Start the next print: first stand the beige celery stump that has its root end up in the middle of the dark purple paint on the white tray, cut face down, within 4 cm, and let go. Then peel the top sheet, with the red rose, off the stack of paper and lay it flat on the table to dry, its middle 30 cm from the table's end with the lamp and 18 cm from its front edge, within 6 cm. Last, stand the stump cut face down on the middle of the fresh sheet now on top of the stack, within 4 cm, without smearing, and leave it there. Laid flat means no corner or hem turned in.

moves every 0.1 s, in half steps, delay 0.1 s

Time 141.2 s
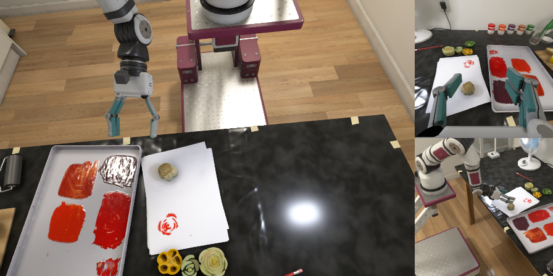C564 R448623312489557418401496511088e439505381

R523526489514514494500
R518518496511512496500
R520522496511510496500e542498438
R521522497512510495500e585486406
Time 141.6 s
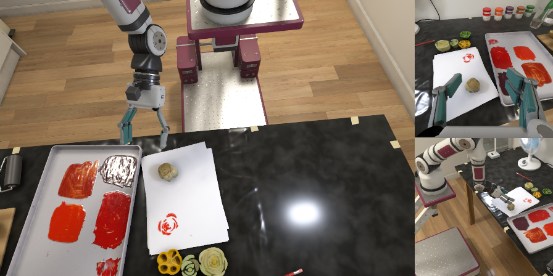C564 R453629310484565425402498520088e446505370

R521520497512510495500e613482393
R521518497513510497500e627490398
R521518499513512497500e635502404
R522520500511512496500
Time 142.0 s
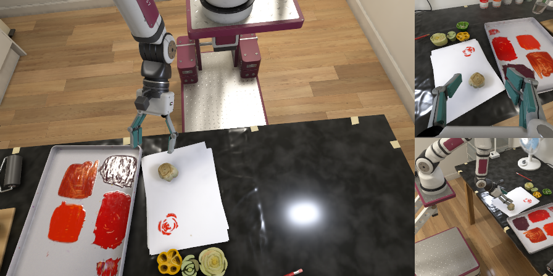C564 R457634309481571432404500527088e471503349

R521522499511512496500e631520425
R520530496516514495500e660534421
R528536489519516494500e656540435
R521530493515516496500e606530463
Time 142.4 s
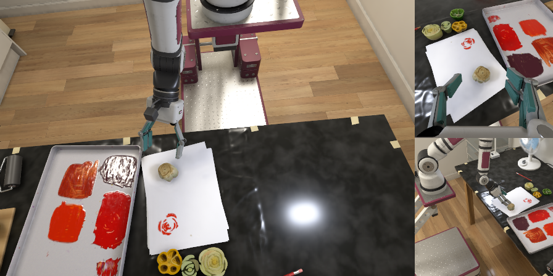C564 R462641308478579442407501536088e499509334

R510514498510510498500e552516486
R502500501e517506497
Re507502499
hold
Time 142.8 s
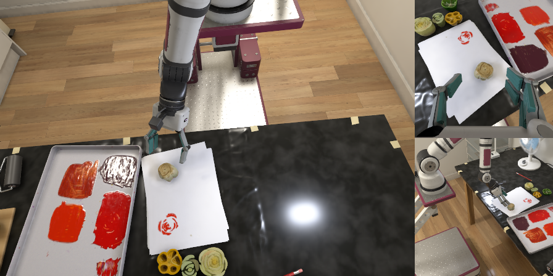C564 R463643308477581446409500540088e506511332

hold
R499498502
hold
R498496504
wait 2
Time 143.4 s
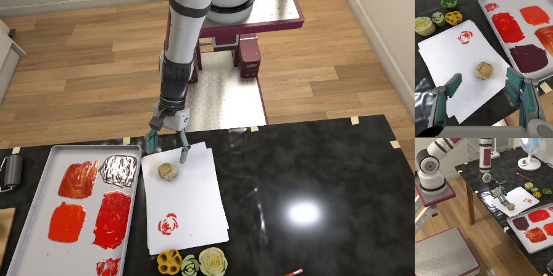C564 R463643308476581446409500540088e506511333

hold
R495500488499500502497e507508495
R489502477499500502496e519516489
R488506474e525522486
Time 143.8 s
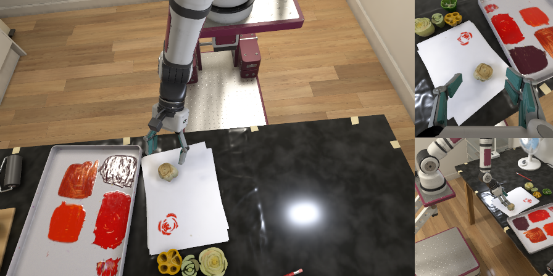C564 R462644305476581446409500540084e507512331

R487510476500500500497e523528485
R487530476e512546477
R489550477500500500495
R491552482
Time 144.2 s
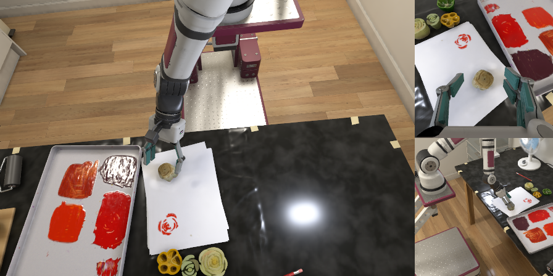C564 R459651300476581446408500540076e510522327

R494538490
R497520496
hold
hold
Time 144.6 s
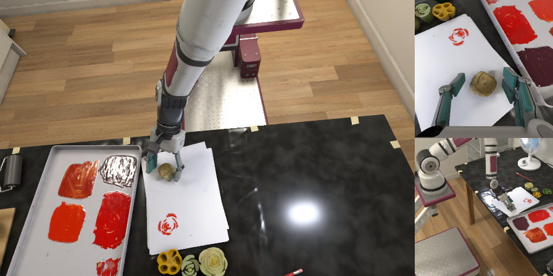C564 R458656298476581446408500540076e509528324

R502496501500500500467
hold
hold
hold
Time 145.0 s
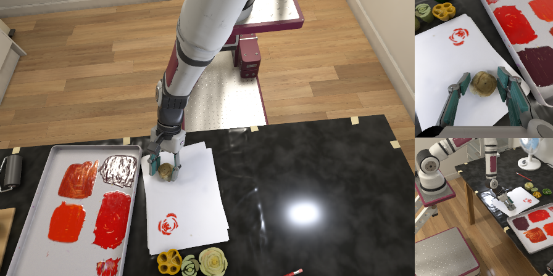C564 R458656298476581446408500540053e509527324

R499494502
R499474502
R499454502
R499444502
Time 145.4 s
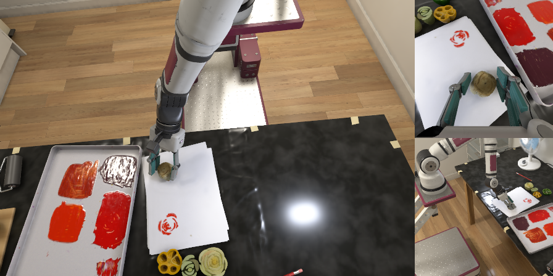C564 R458652298476581446409500540052e509522326

R500448500
R499466502
hold
hold
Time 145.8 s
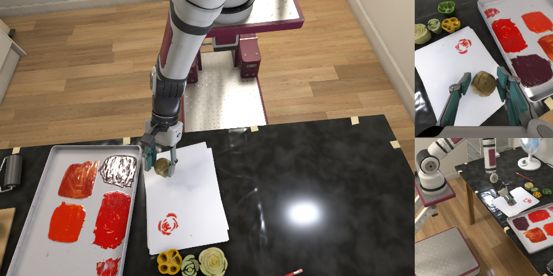C564 R458645298476581446408500540052e509516330

hold
R454486506500510500500
R409478513500518500500
R386480517498520499500
R386488517498522499500
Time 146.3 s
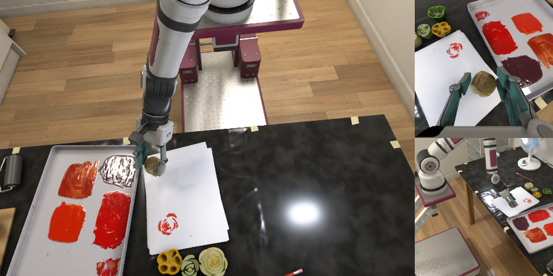C564 R446643300472581449412500548052e499514331

R389498516500522500500
R394510514499520502500
R418532513499516502500
R452550507500510500500
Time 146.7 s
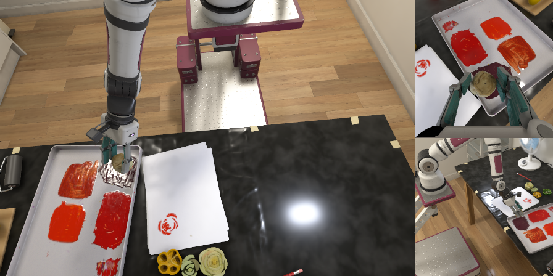C564 R422644302465581453420501561052e484519332

R479558505500506500500
R496550503499502502528
R502528501
R502508501
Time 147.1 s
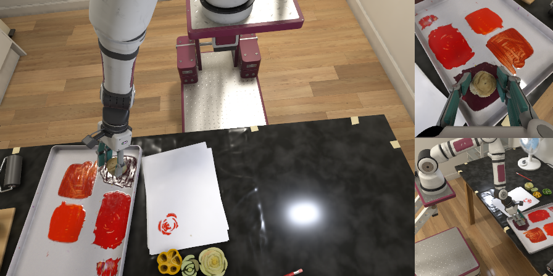C564 R418656303463581454423500563065e482530328

hold
hold
R502496501
hold
hold
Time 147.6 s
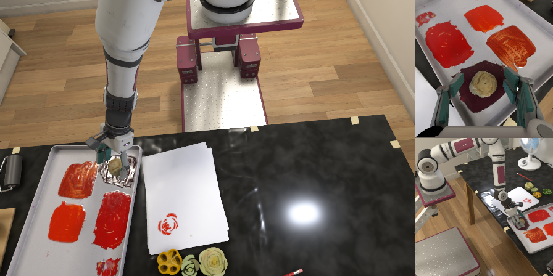C564 R418656303463580454423500563080e482530328

hold
hold
R502496501
hold
hold
R500496500
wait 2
R507458508
R519422512501502498500
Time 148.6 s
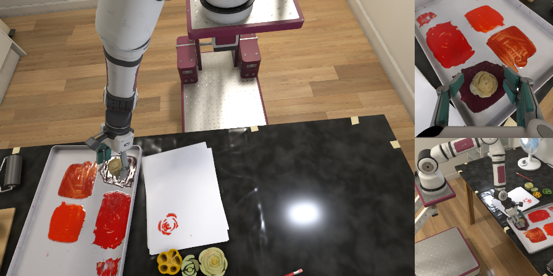C564 R419653303463580454423500563080e483527329

R541424507505508494500
R564452496509516487460e541430525
R582470487512520481460e549448518
R589480482513524479461e545454518
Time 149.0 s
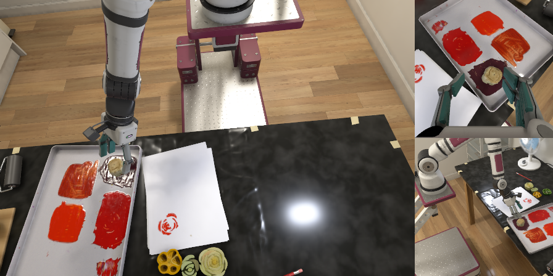C564 R431642303466586462429503571058e492511334

R593488479513526478500e522458522
R595492480513526478500
R593496479515524479500
R595498480513524478500
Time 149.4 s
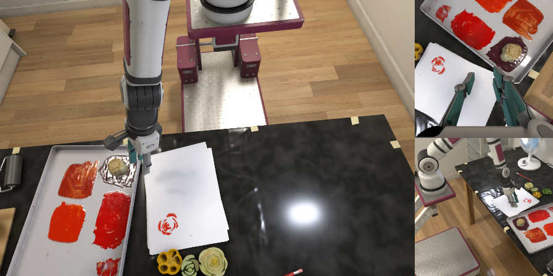C564 R451641299474594477445505583038e493504339

R593500479513524478500e453492519
R595504480513524478500e450506511
R593506479513526478500e451514505
R596510478512526475500e451530496
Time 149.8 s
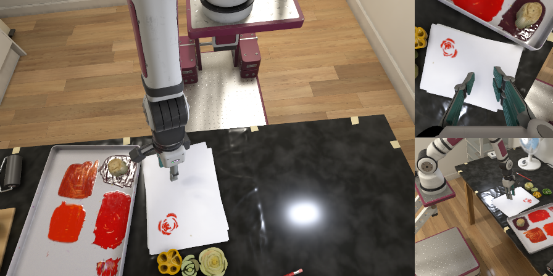C564 R469641295484598489460504591038e487503341

R594514478512524475500e453538490
R587510483511522479500e459540488
R555510487507514486500e473528491
Re486514497
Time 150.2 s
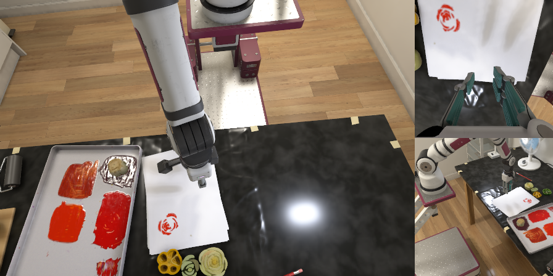C564 R489645290499600500477500597038e478511339

R502498501
hold
hold
hold
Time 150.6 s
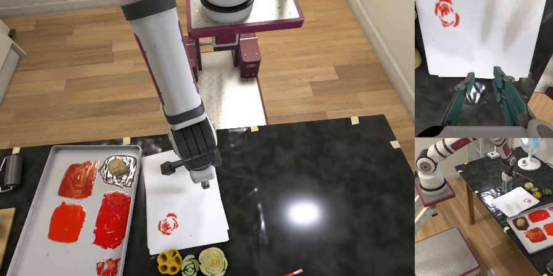C564 R489645290500600500477500597038e477511339

R498542504
R497584505
R500584504
R501550503
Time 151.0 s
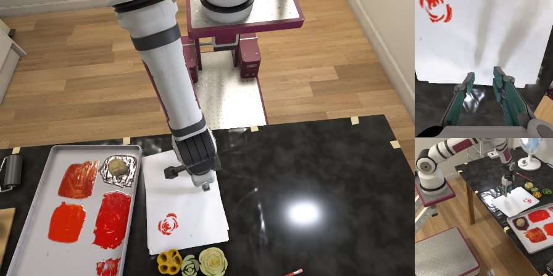C564 R489658291500600500477500597038e477521334

R501522503
hold
hold
hold
R499502502500502500495
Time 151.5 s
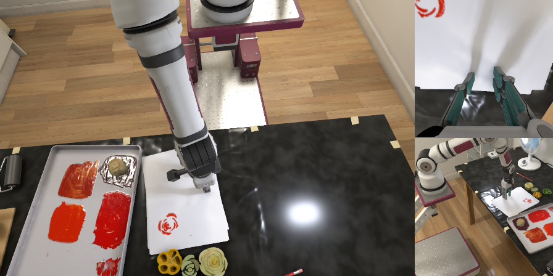C564 R489660291500600500477500597038e478523333

R499500502500502500490
hold
R499502502499500502494
R500500500
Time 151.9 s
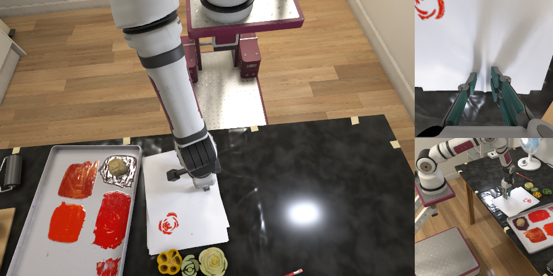C564 R489660291500600500478500598024e478522333

R500498500498500499494
R502500501
R501500503500500500494
hold
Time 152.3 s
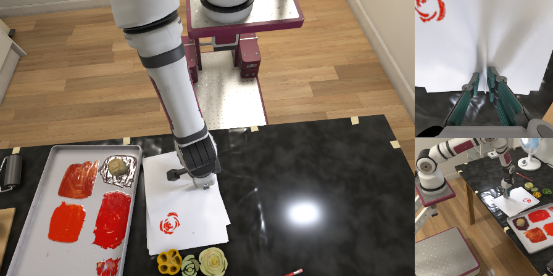C564 R489660291500600500478500597013e478522333

R500498500500500500493
R500498500500500500493
R500500500
R499498502500500500495
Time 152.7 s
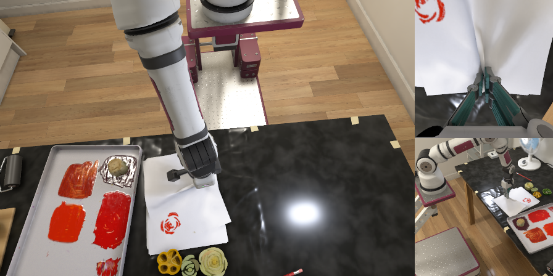C564 R489661291500600500478500597003e478523332

R499492502
R502474501
R504454502499500497500
R512440504496500485500
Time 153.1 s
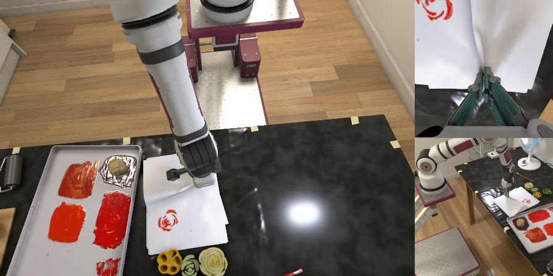C564 R489656291500600500478500598001e477519335

R521434502492500471500e414476556
R526430502491500464500e389490570
R528428503489500463500e385506574
R528428503490500462500e381522582
